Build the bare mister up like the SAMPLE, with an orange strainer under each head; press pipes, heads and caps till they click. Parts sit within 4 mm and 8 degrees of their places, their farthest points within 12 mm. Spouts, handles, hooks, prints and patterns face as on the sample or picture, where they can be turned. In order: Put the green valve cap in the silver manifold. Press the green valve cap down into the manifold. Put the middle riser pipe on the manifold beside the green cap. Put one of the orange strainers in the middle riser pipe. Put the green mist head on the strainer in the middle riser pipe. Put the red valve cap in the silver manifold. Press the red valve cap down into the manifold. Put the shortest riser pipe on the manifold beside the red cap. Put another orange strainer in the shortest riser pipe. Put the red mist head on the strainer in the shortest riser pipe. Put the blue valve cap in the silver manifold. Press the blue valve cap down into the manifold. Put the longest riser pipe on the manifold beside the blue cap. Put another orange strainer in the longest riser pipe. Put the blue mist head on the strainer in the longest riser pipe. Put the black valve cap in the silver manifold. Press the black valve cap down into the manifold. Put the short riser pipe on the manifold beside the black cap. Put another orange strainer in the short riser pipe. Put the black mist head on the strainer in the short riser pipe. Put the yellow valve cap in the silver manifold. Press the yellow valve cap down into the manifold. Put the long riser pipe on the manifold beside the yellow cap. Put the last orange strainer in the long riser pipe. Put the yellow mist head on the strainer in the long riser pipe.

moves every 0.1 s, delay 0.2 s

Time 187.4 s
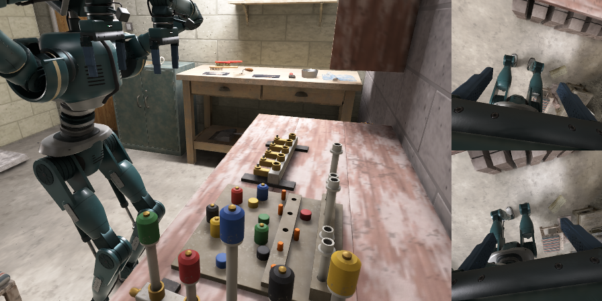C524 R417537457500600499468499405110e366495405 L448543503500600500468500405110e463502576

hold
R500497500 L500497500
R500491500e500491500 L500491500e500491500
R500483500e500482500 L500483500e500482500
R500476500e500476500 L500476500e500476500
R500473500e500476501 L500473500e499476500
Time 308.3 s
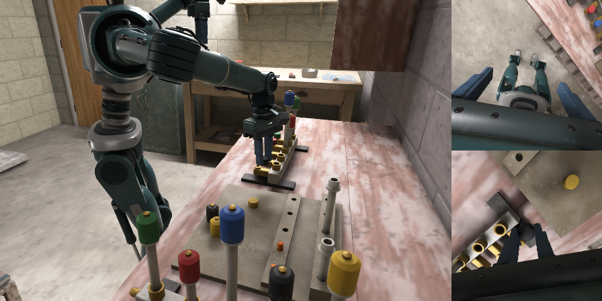C524 R525596443506600493423500436026e475520392 L475523542500600500524500403110e455482613

R505500544501507500500
R504505532500506500500
R502505517
hold
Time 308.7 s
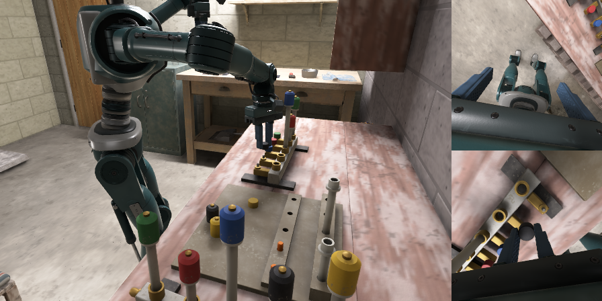C524 R527594465505600492416500446026e490518405 L475524542500600500524500403110e455482613

hold
hold
R500500500
R500502500
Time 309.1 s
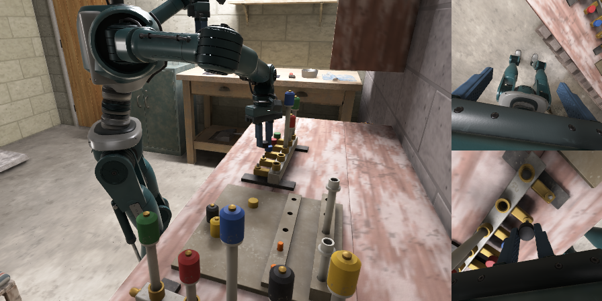C524 R528596469505600492414500449026e493519409 L475523542500600500524500403110e455482613

R500509500
R499517500
R499519500
R500516500
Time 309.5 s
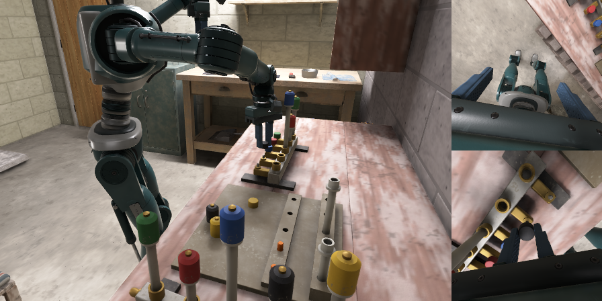C524 R528597469504600492414500449026e493520409 L475523542500600500524500403110e455482613

R500513500
R500511500500500500510
R500506500500500500508
R500502500
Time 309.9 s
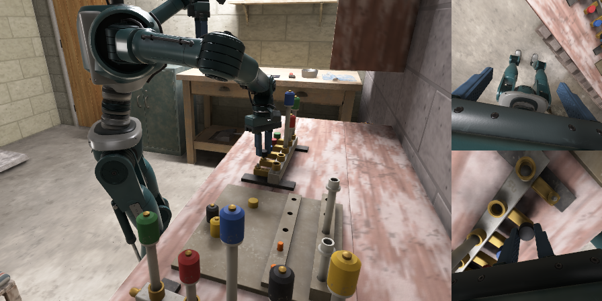C524 R528604469504600492414500449026e494523410 L475523542500600500524500403110e455482613

hold
R500498499
R502490498
R503483496
R502486497
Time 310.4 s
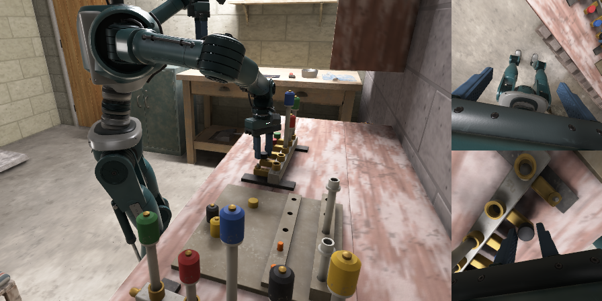C524 R528605469504600492414500449034e494523411 L475523542500600500524500403110e455482613

hold
hold
R500501500500500500467
hold
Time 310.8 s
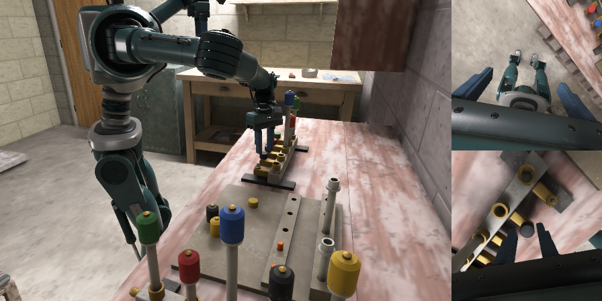C524 R528600468504600492414500449034e493521409 L475523542500600500524500403110e455482613

R500500500
hold
hold
hold
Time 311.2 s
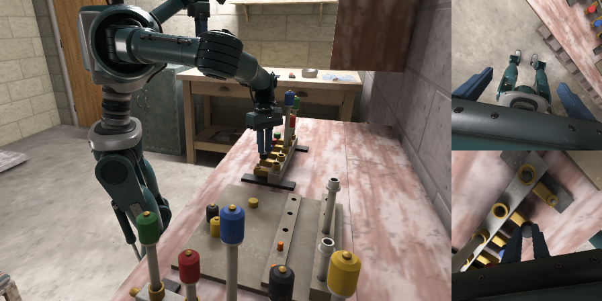C524 R528601468504600492414500449013e493521409 L475523542500600500524500403110e455482613

R500501500
R499507499
R498513498
R498516498
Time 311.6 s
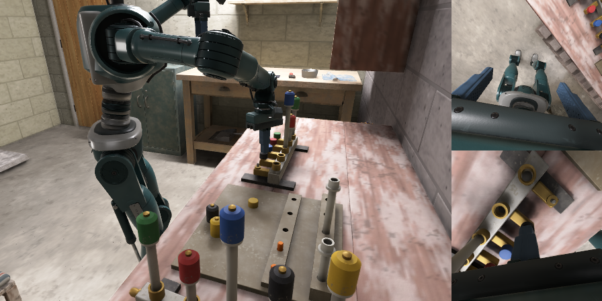C524 R528601468505600492414500449000e493521409 L475523542500600500524500403110e455482613

R497522497
R497522496
hold
hold
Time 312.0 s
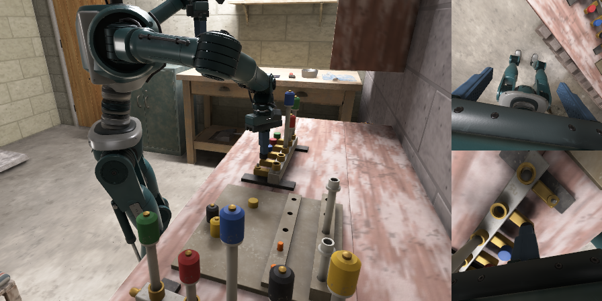C524 R528602468506600493414502449000e493522409 L474523542501600500524500403110e456482613

hold
R499509498
R501496498
R501486495e498490496
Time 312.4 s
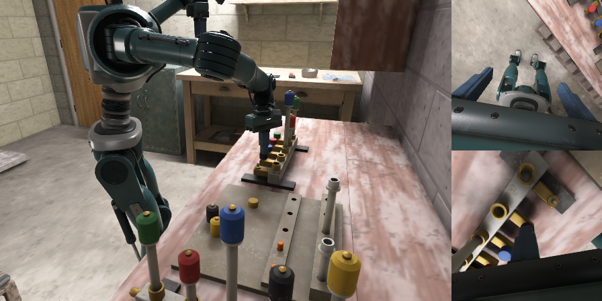C524 R528602468506600493414502449000e493522409 L474524542501600500524500403110e456482613

R502477488499500499500
R502477473
R504482458498500499536
R505488449498499499500
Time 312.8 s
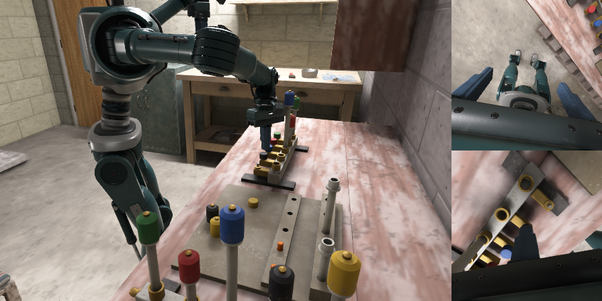C524 R529596464505600492414500449000e492520407 L475523542500600500524500403110e455483613

R505492446498499499500
R505493447498499499500
R505494446498500498500
R505494446498500498500
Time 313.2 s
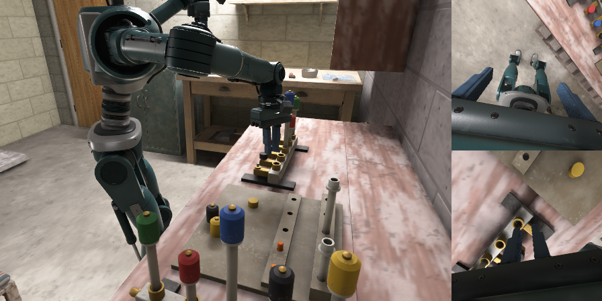C524 R530591443506599490415500448023e480518396 L475523542500600500524500403110e455483613

R505494445498499499500
R505494446498499499500
R505495445498499499500
R505495446497500498500
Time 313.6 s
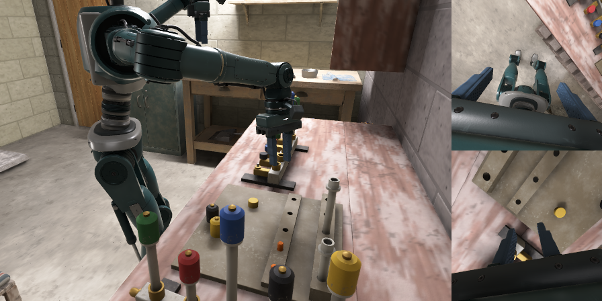C524 R532588421508599488415501447036e468519388 L475523542500600500524500403110e455483613

R505494446497500498500
R504494446
R505494445498499499500
R505494446498499499500
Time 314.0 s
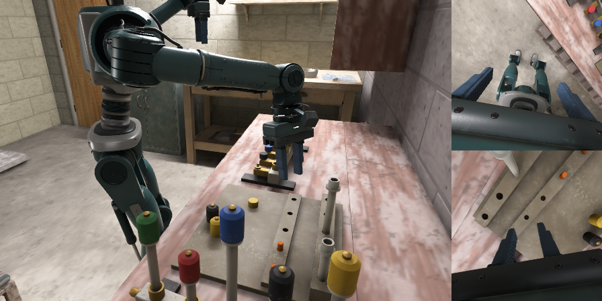C524 R534586398510598485416501447036e459520384 L475523542500600500524500403110e455483613

R505494446497499498500
R505494446
R504495445497500499500
R504496445498500499500
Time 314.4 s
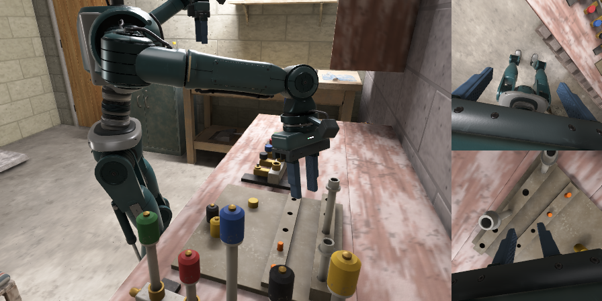C524 R536583375512598483416501445036e455520382 L475523542500600500524500403110e455483613

R504498449498499499500
R504502458498499499500
R503506469498500499500e512498503
R502505484e507498502
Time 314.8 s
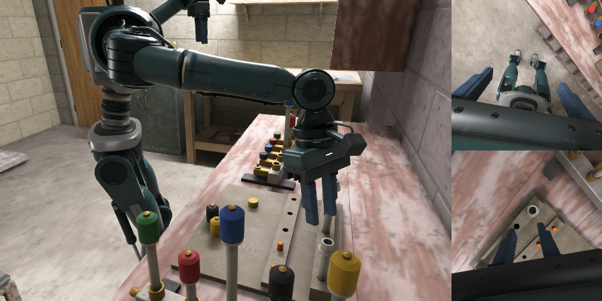C524 R537582353514597481417501445036e457520383 L475523542500600500524500403110e455483613

Re502499500
hold
R500500500
hold
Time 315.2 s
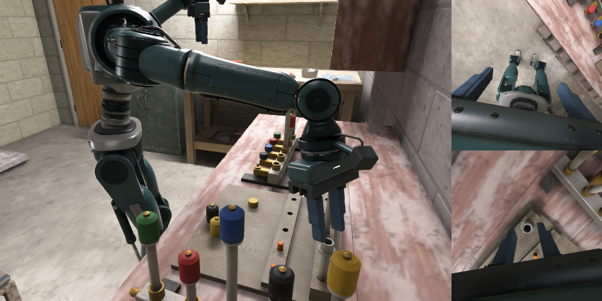C524 R538584347515597480417501445036e460520384 L475524542500600500524500403110e455482613

R500502500
R500508501
R500514500500499500500
R500515500
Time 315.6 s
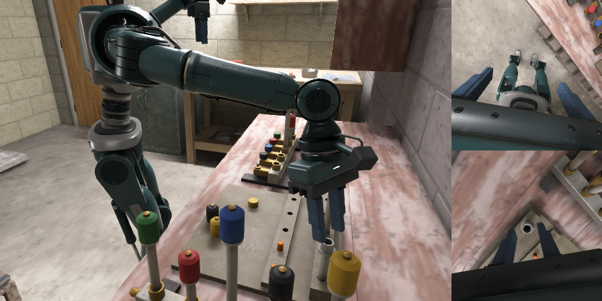C524 R538584347515597480416501445036e460520384 L475523542500600500524500403110e455482613

R499513500
R499507500
hold
hold
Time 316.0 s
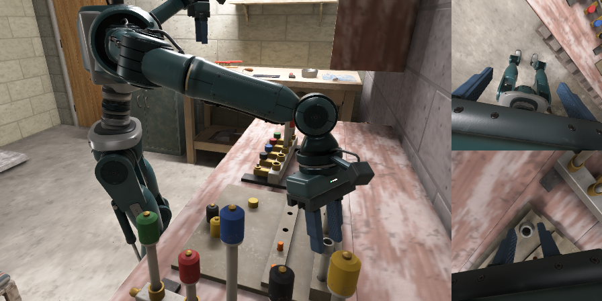C524 R538590347515597480417501444036e461521385 L475523542500600500524500403110e455482613

R500500500500500500464
hold
hold
hold
hold
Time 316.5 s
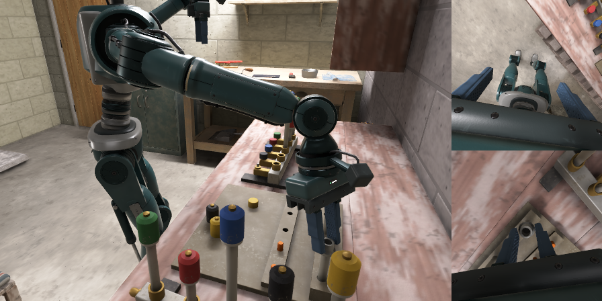C524 R538590347515597480417501444024e461521385 L475523542500600500524500403110e455482613

hold
R500498500
R500486500
R501474501
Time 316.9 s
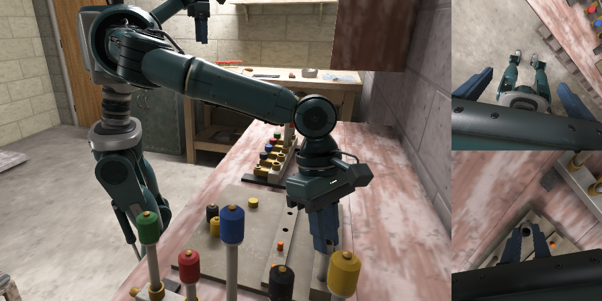C524 R538590347515597480417501444020e461521385 L475523542500600500524500403110e455482613

R501470507500498500500
R501473516500496501500
R501479532500492500500
R502486547500489500500
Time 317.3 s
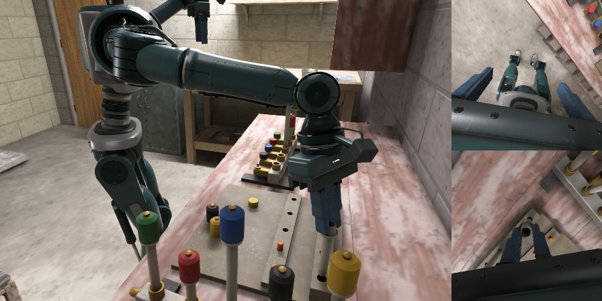C524 R538580349515597480418501443020e459520384 L475523542500600500524500403110e455482613

R501491556500487500500
R501494557501486500500
R501497557501485500500
R501498558501485500500
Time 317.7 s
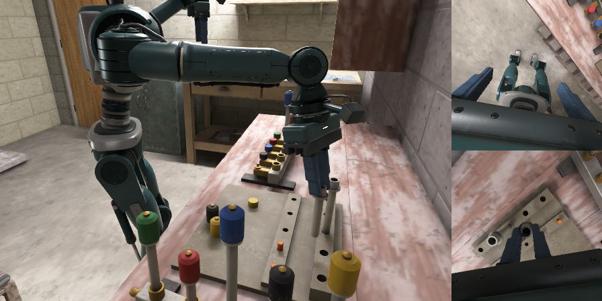C524 R538574368518597482428501430020e454519382 L475523542500600500524500403110e455482613

R502497559500484500500
R502496558500484500500
R501497558500484501500
R500497558501484501500
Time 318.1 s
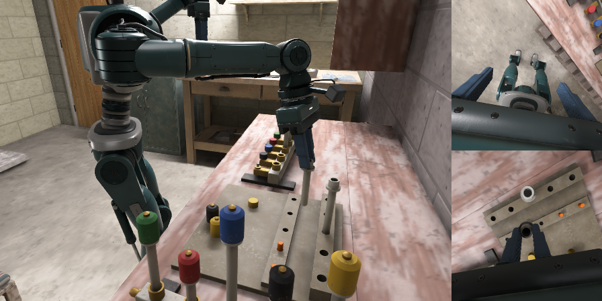C524 R539573392522597486445501416020e453519382 L475523542500600500524500403110e455482613

R501496558501484500500
R501496558501484500500
R501496557500484500500e523495510 Le500500500
R500497557500484500500e525493512
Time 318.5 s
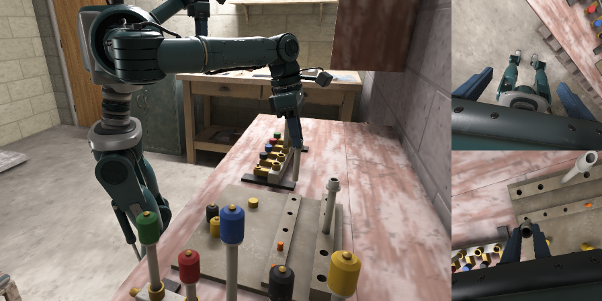C524 R540571416524597492466500406020e459519384 L475523542500600500524500403110e455482613

R501496557500485500500
R500497557500486500500
R500498557501486500500
R500500554501487500500
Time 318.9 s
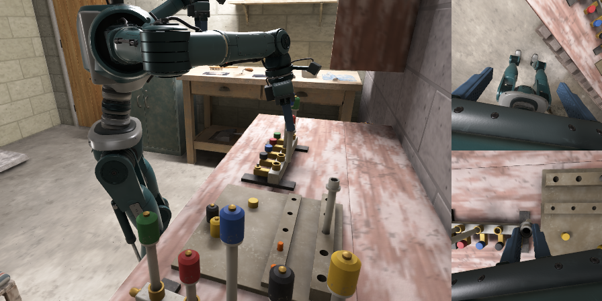C524 R540570440526597497488500401020e470517389 L475523542500600500524500403110e456482613

R500505545500489500500e525496520
R500508533500492500500
R500506518
hold
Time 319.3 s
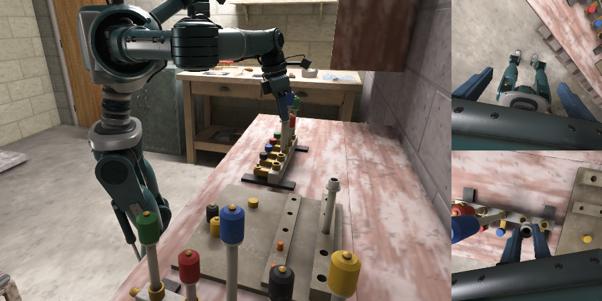C524 R540571461526597501505499400020e482516398 L475524542500600500524500403110e455482613

hold
hold
R501509499
R501517498
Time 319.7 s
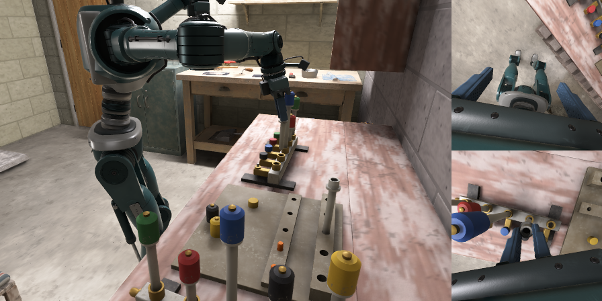C524 R540572464526597502507500400020e485516400 L475523542500600500524500403110e455482613

R501519498
R501515499
R500513500
R499513500
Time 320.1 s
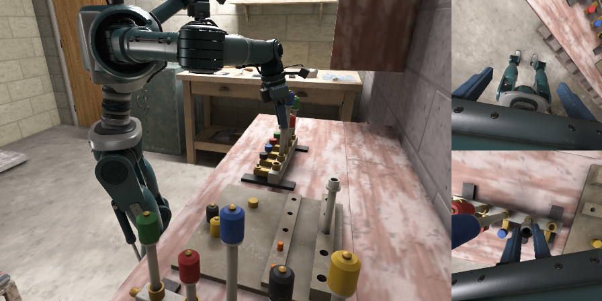C524 R541578463526597502507500400020e485517400 L475523542500600500524500403110e455482613

R498513499
R498514499
R497519498499500502500
R496524497
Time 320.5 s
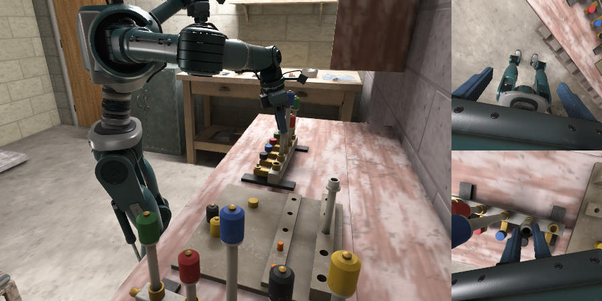C524 R541581463527596502507500400020e485519400 L475523542501600500524500403110e455482613

R496524497
R496523497
hold
hold
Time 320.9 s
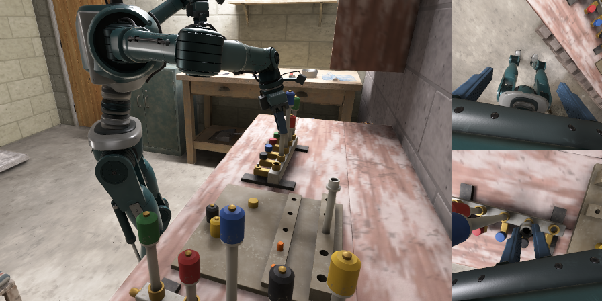C524 R541582463529596502507500400020e485519400 L474523542501600500524500403110e456482613

R498512498
R499503499499500505513
R499501499
hold
hold
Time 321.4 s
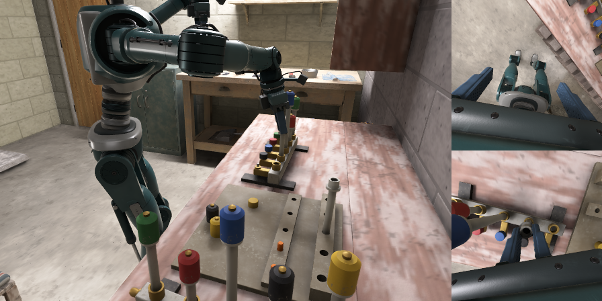C524 R541582463526596501507499400025e485519400 L475524542500600500524500403110e455482613

R500497500
R501488499
R500480495
R495483482501503500500
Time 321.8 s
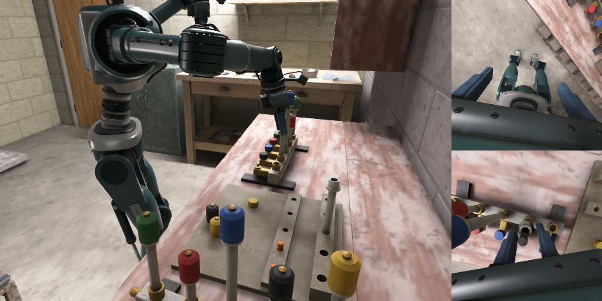C524 R540581463525597501507499400033e485519400 L475523542500600500524500403110e455482613

R490493468501506501500
R486503454501511503500
R485510449502514504494
R484515447502516504500
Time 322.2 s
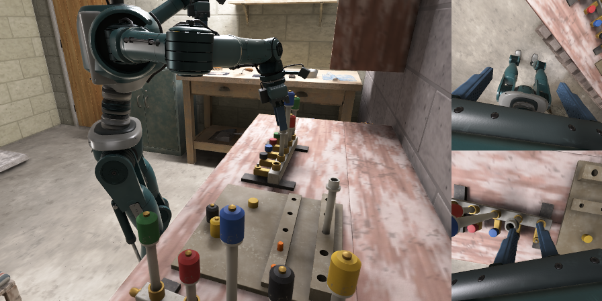C524 R538576454524597501501500400033e480518395 L475523542500600500524500403110e455482613

R484516446502517505500
R486516446502517505500
R487517445502518505500
R489517446501518505500
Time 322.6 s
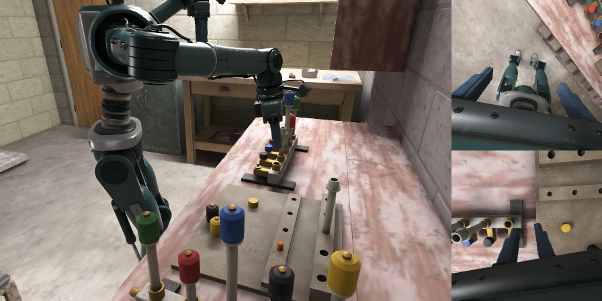C524 R531582432518598499478503403027e465519386 L475523542500600500524500403110e455482613

R491517446501519505500
R493516445502519505500
R494516444502518505500
R496516445501517504500
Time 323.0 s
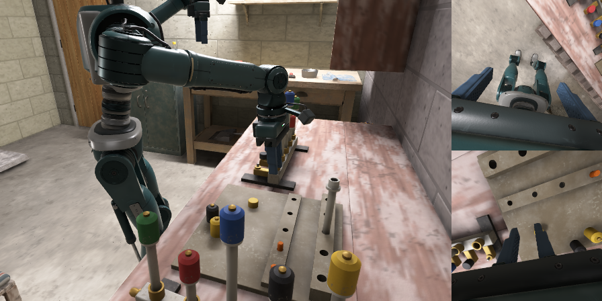C524 R527589409510599498452503412027e454520382 L475523542500600500524500403110e455482613

R497517444501517504500
R497518445501516504500
R498519448501514504500
R499519459501510503500
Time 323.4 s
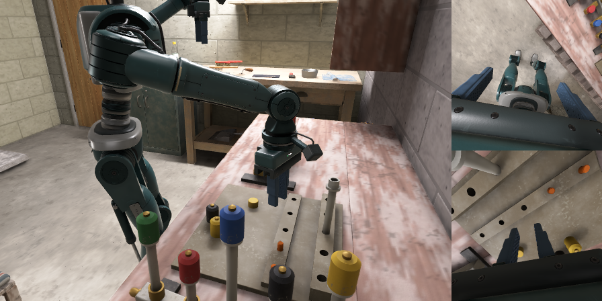C524 R525596386503600500432502427027e451520381 L475523542500600500524500403110e455482613

R499518470500506502500
R500511485
hold
R500500500
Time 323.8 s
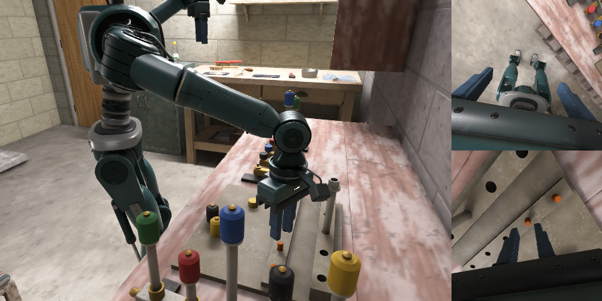C524 R524603370499600501423500436027e455521382 L475523542500600500524500403110e455482613

hold
R500501500
R500507501500500499500
R499514501
R499516501
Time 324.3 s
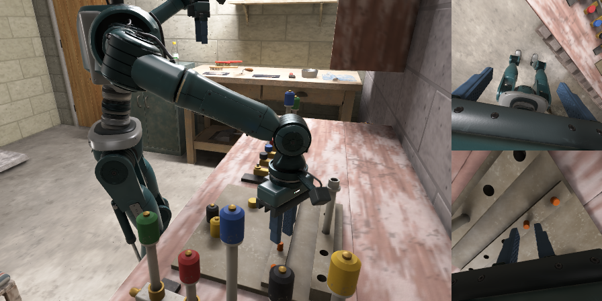C524 R524604370500600501423500436027e456521383 L475523542500600500524500403110e455482613

R500513500
R500507500
hold
hold
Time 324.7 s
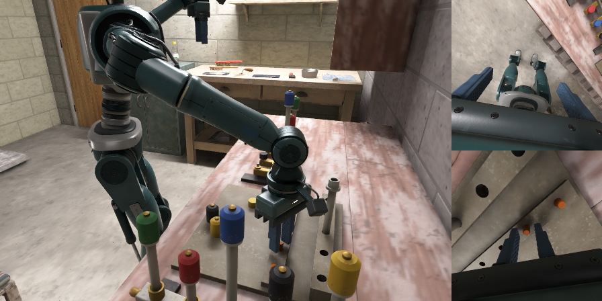C524 R524610370500600501423501436027e457522383 L475523542500600500524500403110e455482613

R500500500500500500482
hold
hold
hold
R500498500
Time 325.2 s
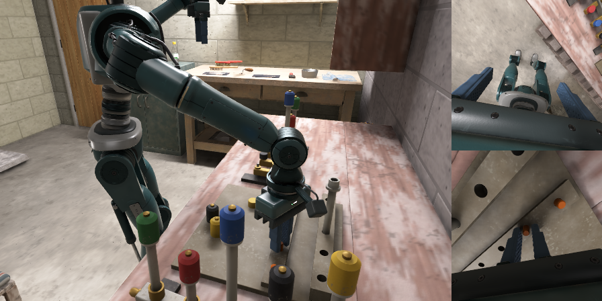C524 R524610370500600501423501436014e458522383 L475523542500600500524500403110e455482613

R501487502
R502476505500501500500
R504470519500504500500
R506470534500506500500
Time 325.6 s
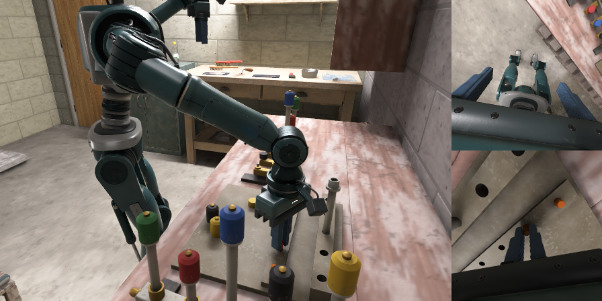C524 R524608371500600501423501436011e457522383 L475523542500600500524500403110e455482613

R509473546500507500500
R509477550500508500500
R509480554501508500500
R510480555501509500500
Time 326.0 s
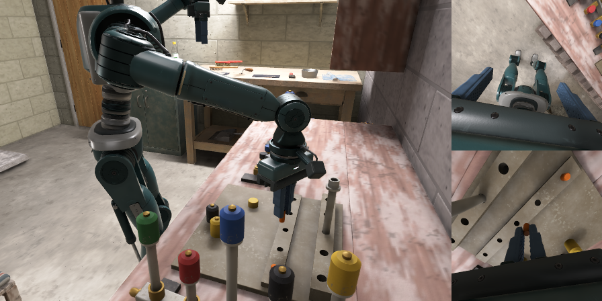C524 R526596383500600500419501442011e454520382 L475523542500600500524500403110e455482613

R510481555500509500500
R509481555500509501500
R509481554501509501500
R509480554501510500500
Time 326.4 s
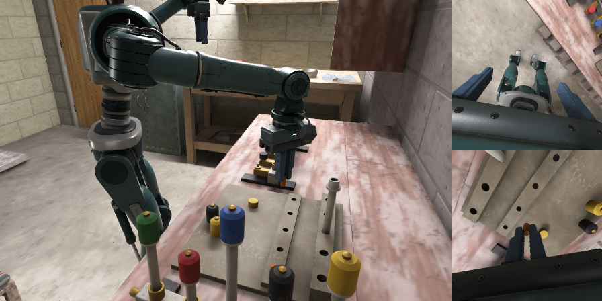C524 R530587405501600500412501452011e459520384 L475523542500600500524500403110e455482613

R509481553500510500500e528496514 Le500500500
R509480554500509500500
R509480554500509500500
R509481554501508500500
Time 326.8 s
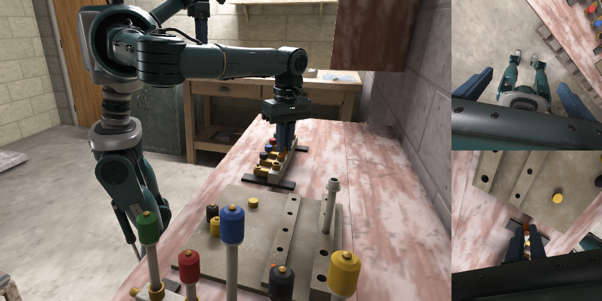C524 R534579427500600500406500465011e469520389 L475523542500600500524500403110e455482613

R509483553501508500500
R509485552500508500500
R507492543500506500500
R505499531500504500500
